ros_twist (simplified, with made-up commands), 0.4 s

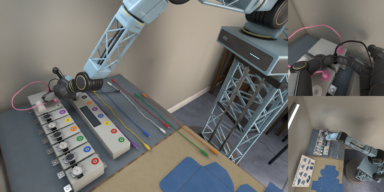R 1013 -64 81, 70 -49 -52, -57 -82 0, 3, tips 0 -16 159, 30 95 176, 0 11 162, -30 95 177. Base. Camera 756 662 612, -22 -76 -61, -97 21 9

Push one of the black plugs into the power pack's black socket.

twist: {linear: {x: 0.000, y: 0.000, z: 0.000}, angular: {x: 0.00, y: 0.00, z: 0.00}}
gripper: {position: 0.000}
thumb: {thumb_x: 0.000, thumb_y: 0.000, thumb_z: 0.000}
index: {index_x: 0.000, index_y: 0.000, index_z: 0.000}
middle: {middle_x: 0.000, middle_y: 0.000, middle_z: 0.000}
ring: {ring_x: 0.000, ring_y: 0.000, ring_z: 0.000}
cmd_vel: {linear: {x: 0.000, y: 0.000}, angular: {z: 0.000}}
